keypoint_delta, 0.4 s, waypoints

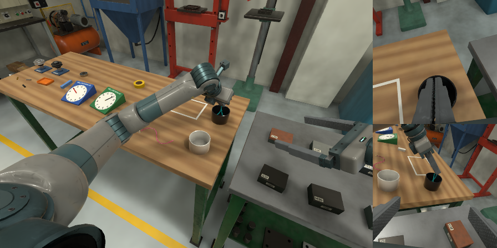R 317 381 371, -46 44 77, 81 -15 57, 128. L 153 466 627, 38 76 53, 81 0 -58, 3. Camera 1408, 0 68 73, 100 0 0

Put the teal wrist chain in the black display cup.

R500500500500500500500500500 L500544499495499504503499499
